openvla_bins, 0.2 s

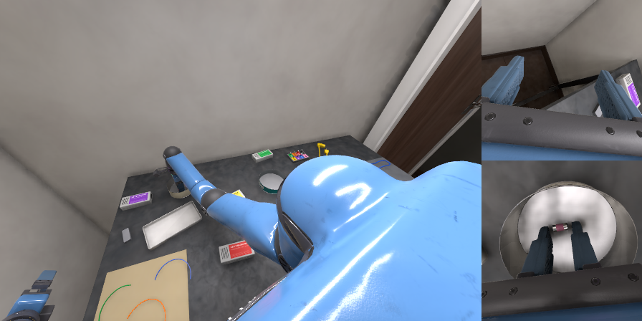R -321 146 858, -7 78 62, -55 -55 63, 27. L -557 368 435, -64 10 76, 26 -90 34, 94. Base. Head -46 41. Camera 694, 0 -75 -66

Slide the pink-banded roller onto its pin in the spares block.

128 128 128 128 128 128 89 128 128 128 128 128 128 255 128 128 128 128 128
